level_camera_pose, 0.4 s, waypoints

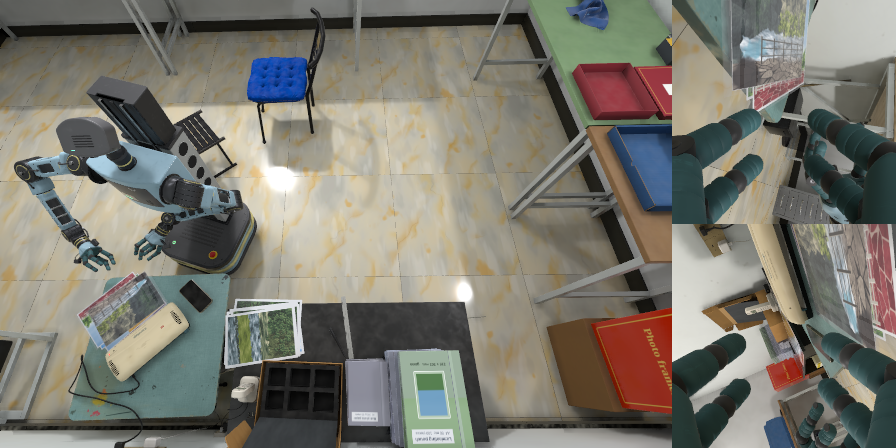R -1077 1341 440, 73 19 -66, 10 92 38, 50, tips 19 -33 131, 19 33 131, -19 33 131, -19 -33 131. L -937 1380 501, -62 34 -71, -22 -94 -26, 30, tips 19 23 131, 19 -23 131, -19 -23 131, -19 23 131. Base. Camera 1462, -2 90 43, 100 2 0
R231835360573519434510592538050t500500500i500500500m500500500r500500500 L266845375438534429478406474030t500500500i500500500m500500500r500500500 B500500500

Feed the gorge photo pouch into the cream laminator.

R231843360 L265853375438534429478406474030
